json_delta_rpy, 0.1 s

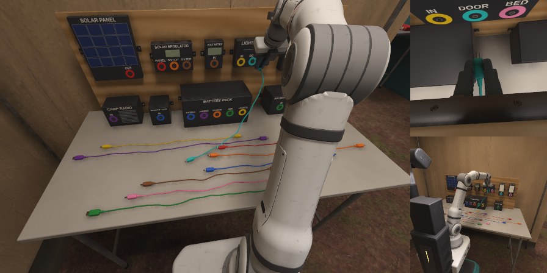R 671 -177 266, 49 1 -87, 1 -100 0, 13. Base. Head -8 44. Camera 5 138 550, 71 -10 -70, -14 -99 0

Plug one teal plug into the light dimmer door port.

{"arm": {"position": {"x": 6.3, "y": 0.2, "z": 0.9}, "grip": 0.00}}
